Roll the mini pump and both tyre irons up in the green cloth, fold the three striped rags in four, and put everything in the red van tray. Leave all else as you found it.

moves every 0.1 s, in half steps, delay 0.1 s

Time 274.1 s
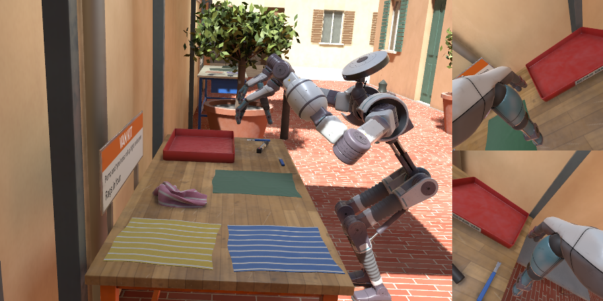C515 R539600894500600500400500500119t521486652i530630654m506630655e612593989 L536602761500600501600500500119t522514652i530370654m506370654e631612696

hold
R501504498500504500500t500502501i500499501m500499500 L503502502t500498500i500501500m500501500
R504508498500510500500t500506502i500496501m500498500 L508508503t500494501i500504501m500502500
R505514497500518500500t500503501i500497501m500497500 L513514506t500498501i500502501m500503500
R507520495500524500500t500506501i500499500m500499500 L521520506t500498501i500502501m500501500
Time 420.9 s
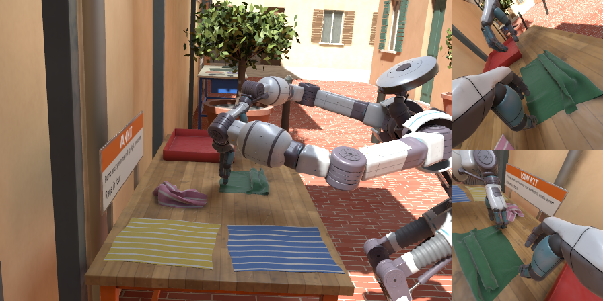C515 R514618733509595470412493452049t521523653i530593655m506593654e608582847 L505641673500600503501503400055t522480653i530404655m506404655e602608604

R499488482468520480500
R498484480465522477500
R496482482464524474500
R495478483463524473500
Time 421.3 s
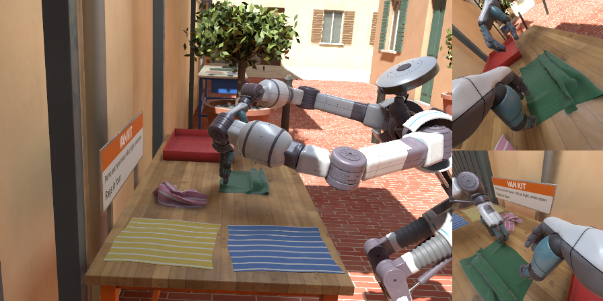C515 R514614728517582446405498468049t521523653i530593655m506593654e608587849 L505641673500600503501503400055t522480653i530404655m506404655e602608604

R494474488459526471500e506536512
R491474493458528469500
R487472497456528468500
R486466499454526464500
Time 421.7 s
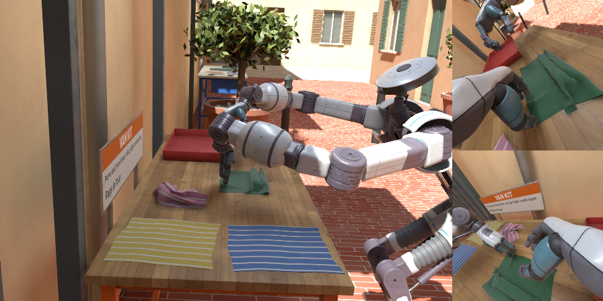C515 R513607724519557420402513486049t521523653i530593655m506593654e610594851 L505641673500600503501503400055t522480653i530404655m506404655e602609603

R485466503453526460500e509538512 L500500500
R480464510449528458500e508544509
R476466517446526455500
R476462524443526453500
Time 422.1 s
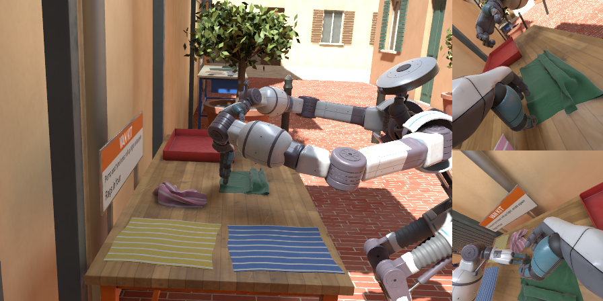C515 R508597725513519403409540496049t521523653i530593655m506593654e611602853 L505641673500600503501503400055t522480653i530404655m506404655e602608604

R475464529438526449500
R472458532432522444500
R474456533426518439500
R479460527428512443500
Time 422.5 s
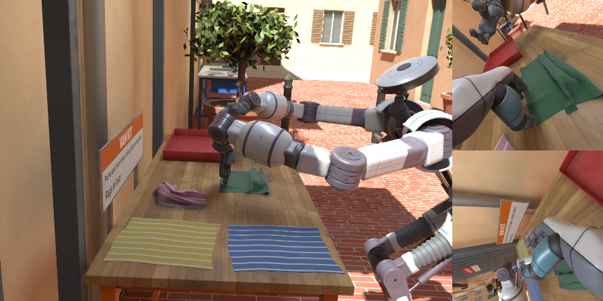C515 R502586732493469405430569483049t521523653i530593655m506593654e614610856 L505641673500600503501503400055t522480653i530404655m506404655e602608604

R486466514436508455500e503534500
R490472503446504462500e500522497
R491478498452502467500e496520492
R491484498455502470500e495518491
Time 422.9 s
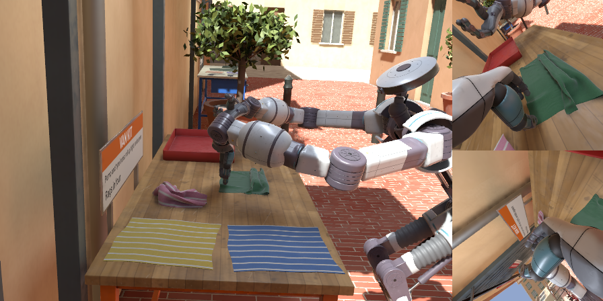C515 R498578735472436428454574452049t521523653i530593655m506593654e614616855 L505641673500600503501503400055t522480653i530404655m506404655e602608604

R490492497459502471500e495516491
R485502496464502469500e495514491
R484508498465504467500e494518488
R484516498466504463500e496514492
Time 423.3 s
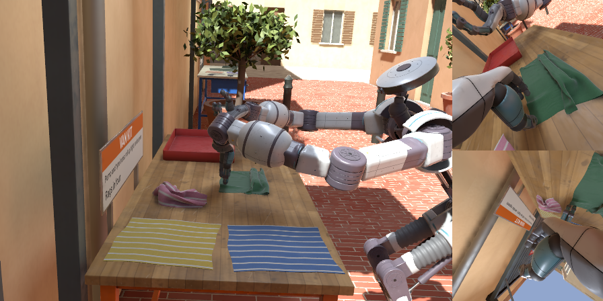C515 R494576736454426450470566431049t521523653i530593655m506593654e613619853 L505641673500600503501503400055t522480653i530404655m506404655e602608604

R482524496467504461500
R482534496471504459500
R482542494474504459500
R486546492475504457500e495512491
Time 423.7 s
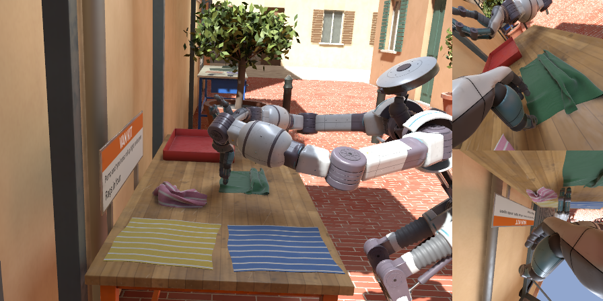C515 R489582736432434469485554417049t521523653i530593655m506593654e612621851 L505641673500600503501503400055t522480653i530404655m506404655e602608604

R489554489476502456500e494514488
R487560487480502454500e495508491
R489562489482504452500e491504488
R490564487481504450500e490502487
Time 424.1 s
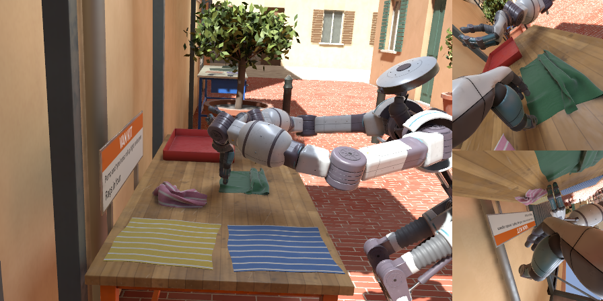C515 R485596734412457480500542409049t521523653i530593655m506593654e611624849 L505641673500600503501503400055t522480653i530404655m506404655e602609604

R490562487482504448500e488496486
R490562490485504445500e487492484
R492560491488506444500e484490482
R495558493488506444500e482484484
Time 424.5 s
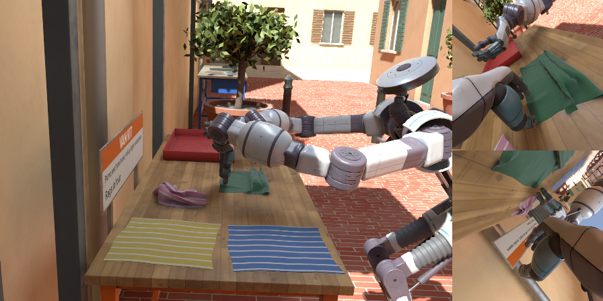C515 R483611732401492487510528404049t521523653i530593655m506593654e608624845 L505641673500600503501503400055t522480653i530404655m506404655e602608604

R498556493489506443500e482478484
R501550496490508441500
R507544495490508441500
R510540497493508441500
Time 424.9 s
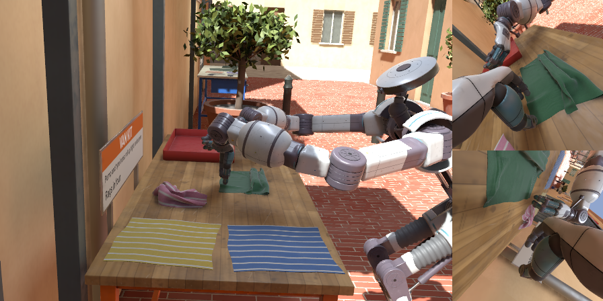C515 R483625731406534491514514402049t521523653i530593655m506593654e604619841 L505641673500600503501503400055t522480653i530404655m506404655e602609604

R512532501495508442500e479466475
R517524501496510443500e477464471
R520514503496510446500e478464473
R523508503498508448500e479464471
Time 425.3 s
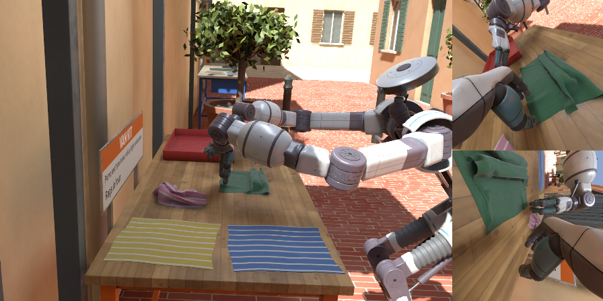C515 R487633731428569494511504401049t521523653i530593655m506593654e599612835 L505641673500600503501503400055t522480653i530404655m506404655e602608604

R523500503498508450500e481464472
R523492503497508455500e483466474
R525490504499508459500e484470475
R525484504500506462500e487468477
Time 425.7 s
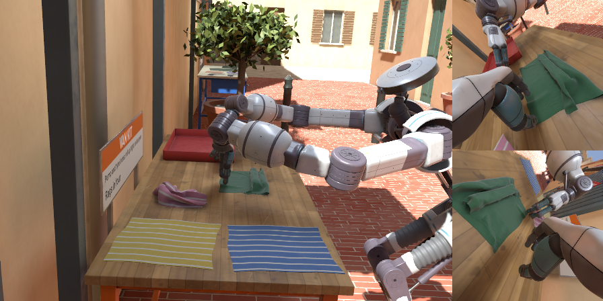C515 R494634732457590496506499400049t521523653i530593655m506593654e596605830 L505641673500600503501503400055t522480653i530404655m506404655e602608604

R526480503499504466500
R523478503499504469500
R520478503501504473500e489478479
R519478502501502476500e494476482
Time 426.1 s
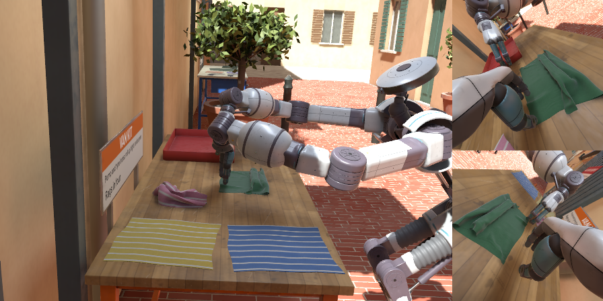C515 R501630733480598496502497400049t521523653i530593655m506593654e593600825 L505641673500600503501503400055t522480653i530404655m506404655e602608604

R519478502500500480500e492480484
R516482502499502482500e494484488
R512484501500502484500e498482493
R510486500500500490500e495490491
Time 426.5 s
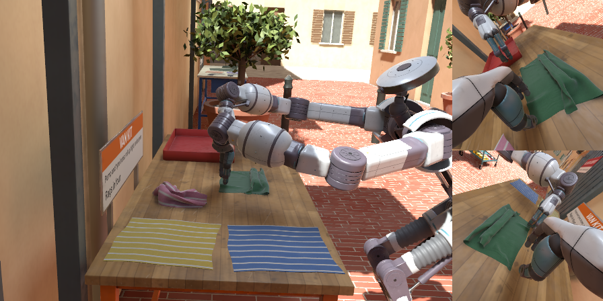C515 R505626733495600496501496400049t521523653i530593655m506593654e592596823 L505641673500600503501503400055t522480653i530404655m506404655e602609604

R507490501501500493500e496496492
R504494501499500494500e498494496
hold
R500500500
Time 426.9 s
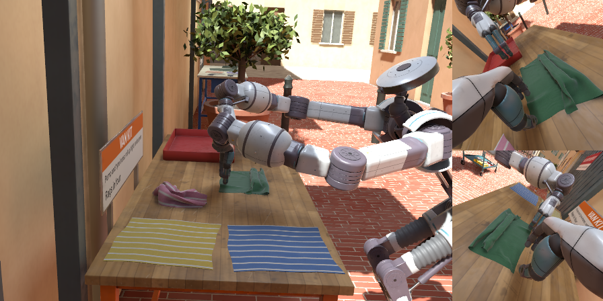C515 R507624733500600496500496400049t521523653i530593655m506593654e592595822 L505641673500600503501503400055t522480653i530404655m506404655e602609604

hold
hold
R501512493 L499504504
R501526486t500499500i500501500m500501500 L498510509
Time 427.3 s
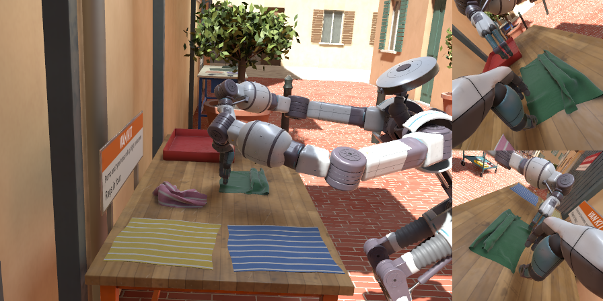C515 R507624733500600496500496400049t521523653i530593655m506593654e592596822 L505641673500600503501503400055t522480653i530404655m506404655e602609604

R500542480 L494516513
R500550477t500498500i500502500 L493520515
R500554477i500501500 L496518512
R500548480i500501500m500501500e498518493 L498516506
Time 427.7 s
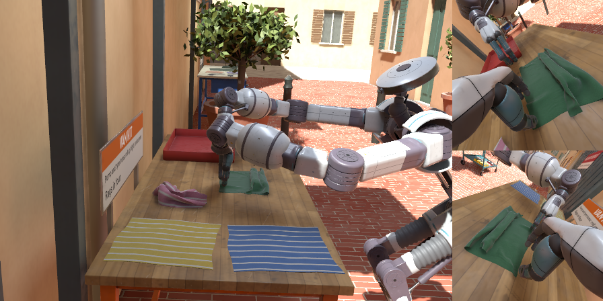C515 R507635728500600496500496400052t521522653i530595655m506594654e591601820 L504645676500600503501503400055t522480653i530404655m506404655e600611606

R502542481 L500512503
R502538484t500499500i500501500m500501500 L502512501
R500536490 L500514500
R499532494 L499514502
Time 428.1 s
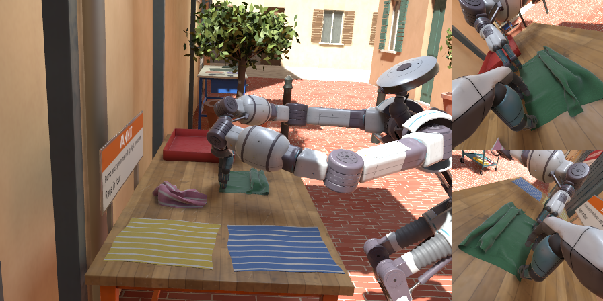C515 R507643725500600496501496400054t521521653i530595655m506595654e591605819 L504648676500600503501503400055t522480653i530404655m506404655e601612606

R500526497 L499512502
R501522498 L502510501
R501520498 L501506498
R501518498 L501506498
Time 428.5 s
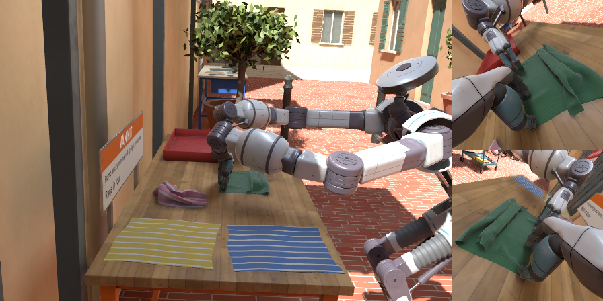C515 R507649724500600496501496400054t521521653i530595655m506595654e591608819 L504650677500600503501503400055t521480653i530404655m506404655e601613606

R498514499 L500508500e500496497
R498508499e500494503
Re500494503
Rt500499501
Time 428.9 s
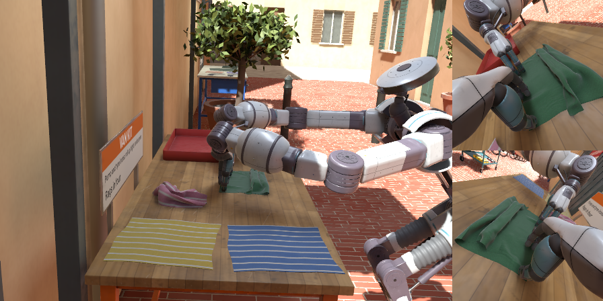C515 R507650724500600496500496400054t521521653i530595655m506595654e591608819 L504650677500600503501503400055t521480653i530404655m506404655e601612605

Lt501500501
hold
Rt500501500i500498500m500499500 Lt501499500i500502500m500502500
R498506499t500504500 L499508502t501497500m500501500
Rt501508499i500495500m500498500 Lt501493499i500504499m500502499
R498508496t501515498i500492499m500496499 L499508504t500497500i500502500m500503500
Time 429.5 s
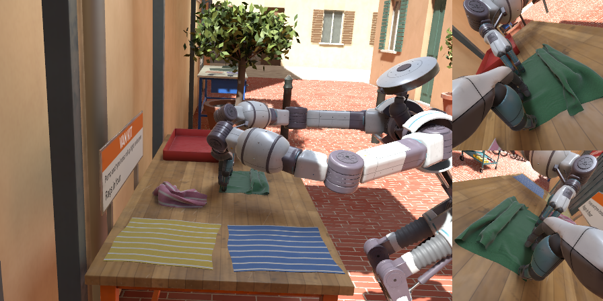C515 R507650724500600497500497400050t521523653i530593655m506594654e591608819 L504650677500600503501503400051t521478653i530407654m506406654e601612606

R499508494t501516497i500491498m500494499 L499508504t500496500i500503500m500502500
R499506494t501517497i500490498m500493499 L499508504t501488498i500507499m500504499
R498504496t501508499i500495500 L499510504t500498500i500502500m500502500
R498504496t500502500i500497500m500496500 L498510506i500499500m500500501
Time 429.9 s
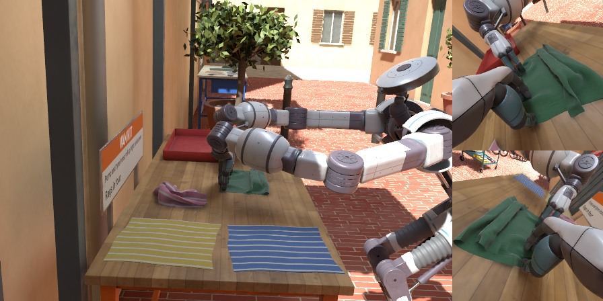C515 R507651723500600496501496400023t523541650i530581653m506587653e591609818 L504650677500600503501503400040t521471652i530412654m506410654e601612606

R500502497t499488503i500505502m500501501 Lt500495500i500503500m500502500
R498504496m500500502 L499510504t501484497i500511498m500505499
R498504496t499492502i500502501m500500501 L499510504t502474493i499517496m500509497
R500506497t499498501m500501500 L499508504t502478494i499514497m500509498
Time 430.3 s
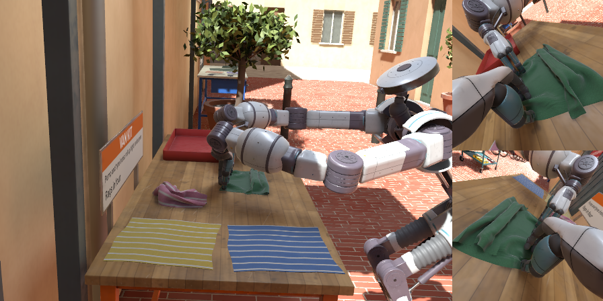C515 R507650722500600496501496400032t522534653i530586655m506586655e590609817 L504651678500600503501503400019t522458650i530422652m506415653e600612606

R498508499t500504500i500496499m500499499 L498504506t501486497i500509498m500507499
R498508499t500510498i500493498m500497499 L499502504i500505499m500505500
R500508497t501514497i500491498m500495499 L499502504i500505499m500505500
R499508494t501519494i500489497m500493498 Lt500499500i500505499
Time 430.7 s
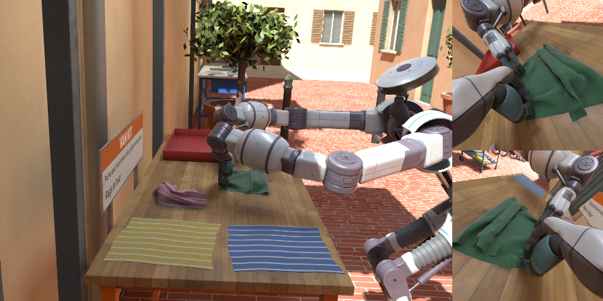C515 R507650722500600497500497400019t522542651i530578653m506584654e590609817 L504651679500600503501503400001t523447648i529428651m506423652e600613607

Rt502517494i500490497m500494498 L499504504t500502502i500503501m500502501
Rt500506499i500496500m500497500 Lt499505503i500501501m500500501
Rt500498502i500500501 Lt499506502i500499501
Rt499497502 Lt499505502i500498501m500500501
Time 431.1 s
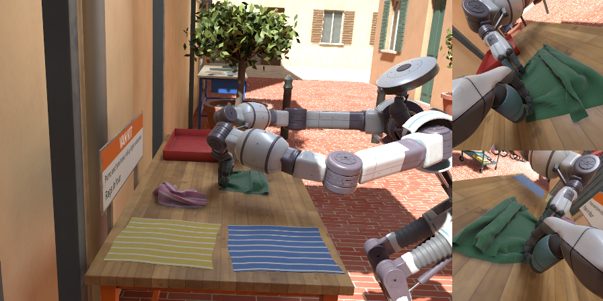C515 R507651721500600496501496400002t523552649i530572652m506579653e590609817 L504651680500600504501504400002t523450650i529430652m506425653e600613607

R498502499t499496502i500501501m500499501 Lt499506502i500497501
Rt499495502i500502501m500500501 Lt499507502m500499501
Rt499494502i500503501 Lt499507502i500497501
Rt499494502i500502501
Rt500494502i500502501 Lt499506502i500498501m500499501
Rt500494502
Lt500506502i500498501
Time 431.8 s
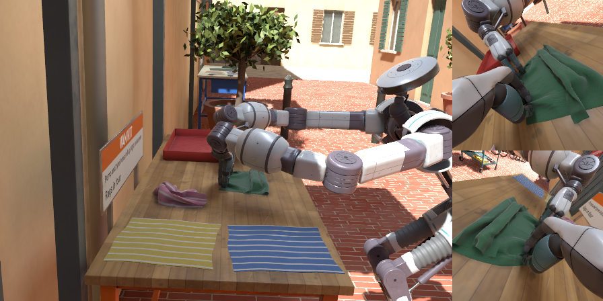C515 R507650721500600496501496400010t522547651i530575654m506578654e590609817 L504651680500600504501504400009t522454651i529426654m506424654e600613607

hold
Rt500495501i500501500
hold
hold
Rm500501501
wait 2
Rt500495502i500501501m500499500 Lt500506501i500498500m500499500
Ri500499501m500497500 Lt500505501i500499500m500501500
Rt500499501i500499500m500498500 Lt499505502
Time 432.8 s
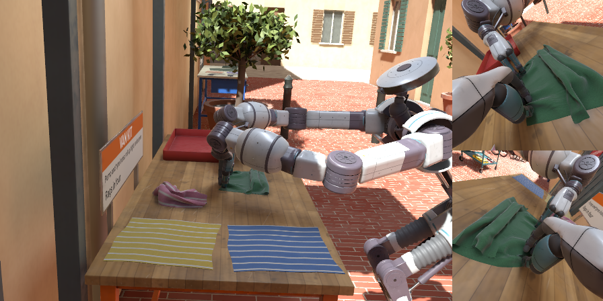C515 R507650721500600496500496400013t522545652i530577655m506579655e590609817 L504651680500600503501503400011t522456651i529425654m506424654e600613607

Rt500505499i500494498m500497499 Lm501500500
Rt500507498i500493498m500496499 Lt500499500i500502499m500501499
Rt501510497i500493498m500496498 Lt501493498i500507498m500503499
Rt501510497i500494498m500496499 Lt501486495i500511497m500506498
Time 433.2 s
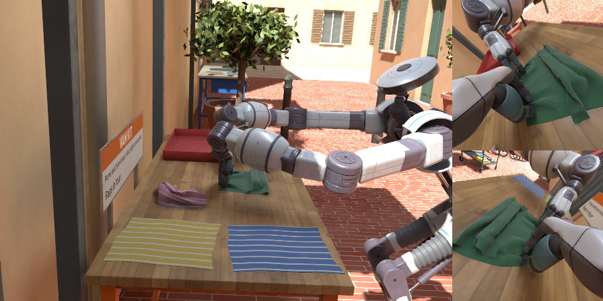C515 R507651721500600496500496400002t522549651i530570653m506574654e590609817 L504651680500600503501503400009t522455652i529426653m506425654e600613607

Rt501506498 L498508499t502484495i500510497m500506498
Lt501489497
Rt501510497i499493498m500497499 Lt502485494i500510496m500504499
Rt501512496i499491497m500497499 Lt502484494i500511496
